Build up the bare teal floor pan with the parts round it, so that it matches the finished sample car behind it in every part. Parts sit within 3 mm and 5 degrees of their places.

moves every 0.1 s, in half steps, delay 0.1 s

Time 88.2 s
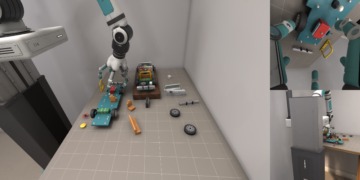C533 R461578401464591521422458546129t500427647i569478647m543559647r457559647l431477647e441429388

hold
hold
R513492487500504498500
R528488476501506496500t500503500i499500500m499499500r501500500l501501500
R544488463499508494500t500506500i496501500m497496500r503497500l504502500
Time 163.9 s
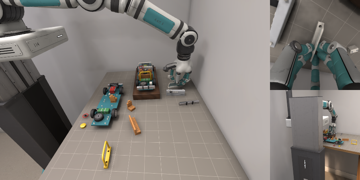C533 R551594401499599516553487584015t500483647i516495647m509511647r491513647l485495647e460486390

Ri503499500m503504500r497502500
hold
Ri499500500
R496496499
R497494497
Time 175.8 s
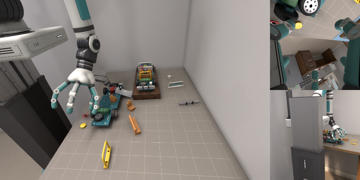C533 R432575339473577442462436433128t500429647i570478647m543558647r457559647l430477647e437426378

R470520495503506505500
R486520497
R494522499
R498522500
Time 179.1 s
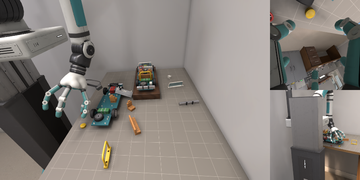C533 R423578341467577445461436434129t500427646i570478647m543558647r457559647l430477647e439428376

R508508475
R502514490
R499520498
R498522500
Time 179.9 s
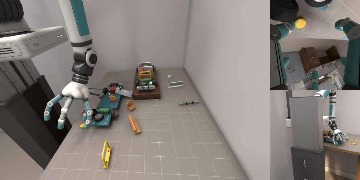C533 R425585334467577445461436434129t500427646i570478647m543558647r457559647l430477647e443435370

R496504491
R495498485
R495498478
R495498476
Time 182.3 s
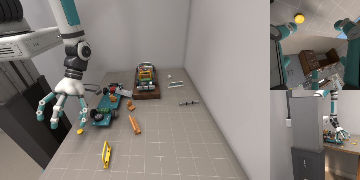C533 R426577330473580446457440433121t500434646i567478647m541556647r459557647l433478646e435426366

R521494525511510472500i489504500m493491500r507491500l511504500
R519494525513512472500t500503500i489504500m493491500r507491500l511504500
R519494525512514474500t500503500i489504500m493490500r507491500l511504500
R519494523514514475500t500505500i489504500m493490500r507490500l511503500
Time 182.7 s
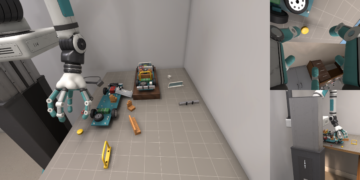C533 R431576335486588454441455433099t500441646i554482647m533546647r467546647l446483646e430421368

R519494523516516475500t500506500i489504500m493490500r507490500l511503500
R517496523516516477500t500508500i489504500m493490500r507490500l511503500
R519496525517518479500t500510500i488504500m493490500r507490500l511504500
R521496525519518480500t500511500i488504500m493490500r507490500l511504500
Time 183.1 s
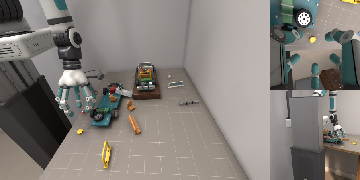C533 R436575341497594465427474437075t500449646i542487647m525534647r475535647l458486647e425416368

R521496524519518480500t500511500i488504500m493491500r507490500l511504500
R521498525521520482500t500511500i489503500m493491500r507490500l511504500
R523498526522520485500t500511500i489503500m493490500r507490500l512504500
R525496526522520487500t500511500i488503500m493490500r507490500l512504500
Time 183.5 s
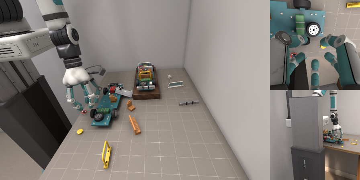C533 R441575347506598479416494446047t500463647i528491647m517524647r483523647l471491647e422414367

R524496528523520489500t500511500i489504500m496495500r504495500l511503500
R526498529524520493500t500511500i494502499m496495499r504495499l505501499
R528498529526520496500t500511500i496502499l504501499
R528498529525518498500t500502499i494502498m496494498r504494498l506502498
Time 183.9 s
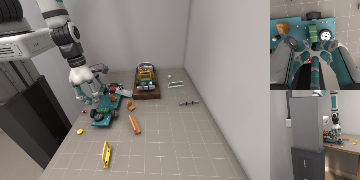C533 R447575354511599495409508460026t500477647i518494647m512516647r489516647l482494647e420413366

R526498529524516502500t500501500i499500500m499499500r501499500l501500500
R528498531523516506500t500502500l501500500
R533498535524518510500t500502499i499500499m499499499r501499499l501500499
R536498537523516516500t500501500i501500500m500500501r499501500l499500500
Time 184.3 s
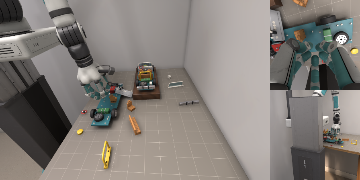C533 R453575361509599511404511474019t500480647i516495646m510514646r490513646l484495646e422415366

R536500539522514520500t500502500
R538500540519512523500t500503499i497501498m498497498r502497498l502501499
R537502542514508526500i495502498m497496497r503496498l504501498
R535502541507504530500t500501501i501500501m501501500r500500501l500500501
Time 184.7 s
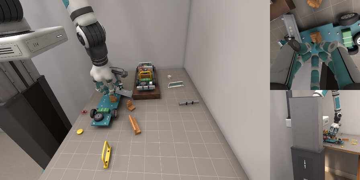C533 R461575371494597525401498484015t500483646i514495645m509512646r491512645l485495645e428419367

R534502539503502532500t500501500i499500500m500499500r500499500l501500500
R532502538497500530500t500502499i499500499m499498499r501499499l501501499
R530504536491498529500t500499500i502499501m501502501r499502501l498500501
R529504534490496524500
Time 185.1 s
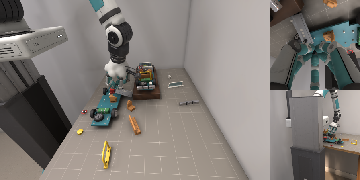C533 R468576379472593525404475485012t500485645i513496645m508511645r492511645l487496645e437427373

R524506528490494518500r498503502
R516510520493496511500
R507514512497498503500
R501510502
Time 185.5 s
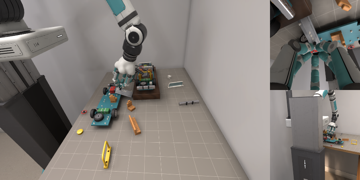C533 R473578385460590518409463484018t500483646i515495646m509513646r490514647l484495646e444434379

Ri501500500
hold
hold
R494506499500496500500
R492514500500492500500
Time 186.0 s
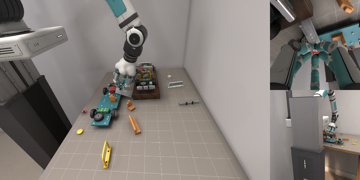C533 R473579385460590518409463484018t500483646i516495646m510514646r490514647l484495646e445435380

R489518502
R489516502
R491512502
R493508502
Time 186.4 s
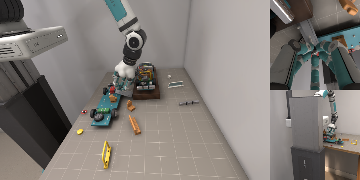C533 R471582385460590516409463481018t500483646i516495646m510514646r490514647l484495646e446437380

R496504501
hold
Rt500501500i499500500m500499500r501499500l501500500
Rt500500501r500499500
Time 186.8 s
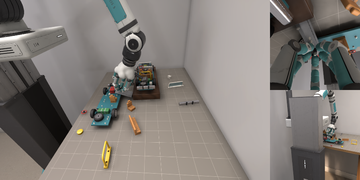C533 R471584385460590516409463481018t500483646i516495646m510514646r490514647l484495646e447438380

Rt500504498i493502496m496494496r504493496l507502496
Rt500509495i486505492m492488492r508488492l514504492
Rt500512494i483506490m490486490r511485490l517505490
Rt500509495i488504492r508489492l513504492
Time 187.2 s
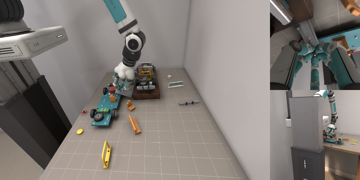C533 R471584385460590516409463481007t500487644i511496644m507509643r493509644l489496644e447438380

hold
Rt500506496
hold
R499496498i489504493
R499492498
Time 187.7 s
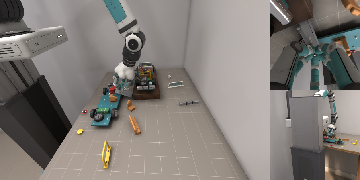C533 R471584385460590516409463481004t500489643i510496643m506507643r494507643l490497643e447438380

R498488500
R498484500
R498478500
R498472500
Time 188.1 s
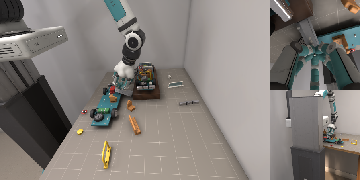C533 R471582385460590516409463481004t500489644i510496643m506507643r494507643l490497643e446437380

R498468500
R499468498
R499480498
hold
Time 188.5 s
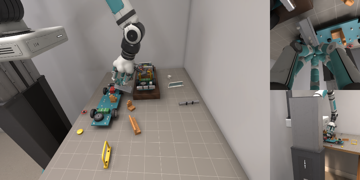C533 R471576385460590516409463481004t500489644i510496643m506507643r494507643l490497643e443432381

hold
R492500498506500501500
R487500495511502498500
R481500491517504496500
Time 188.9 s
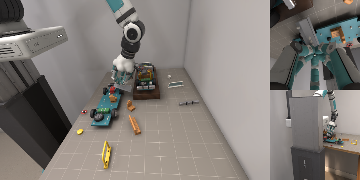C533 R470575385459590518409463480004t500489644i510496643m506507643r494507643l490497643e443432380

R478500491522504493500
R472502489528506488500
R468502488533508483500
R464502487532510479500
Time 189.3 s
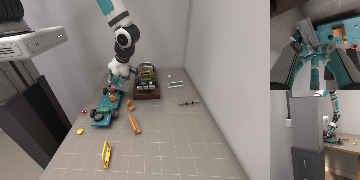C533 R466575384465588533407471478004t500489644i510496643m506507643r494507643l490497643e441431373

R462504487529510474500i489505493m493492494l512505493
R462506487523510471500
R460506486518510469500
R460508488513510472500
